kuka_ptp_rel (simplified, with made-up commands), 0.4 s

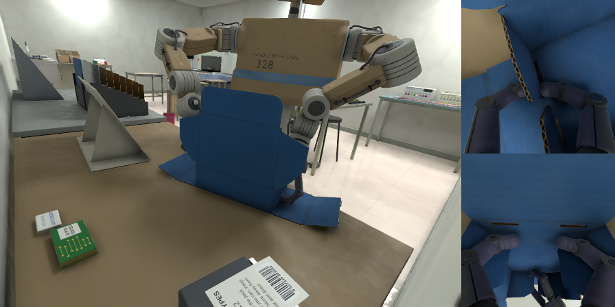R joints 83 19 -118 77 -33 11 -23, 437 -83 7, 3 47 -88, -100 9 1, 47, tips 0 -32 130, 0 31 130. L joints 83 12 -123 93 -42 -45 -132, 477 120 5, 60 -7 -80, -37 -91 -20, 0, tips 0 9 128, 0 -8 130. Torso joints 520. Base. Camera 1021 178 352, -87 -33 -38, -39 92 8

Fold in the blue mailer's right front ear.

R: PTP_REL {A1 -0.71, A2 -3.52, A3 1.02, A4 -1.87, A5 -0.77, A6 -0.87, A7 1.55}
R: GRIP(47.5)
L: PTP_REL {A1 0.00, A2 -0.02, A3 -0.01, A4 -0.06, A5 0.03, A6 0.05, A7 -0.03}
L: GRIP(0.0)
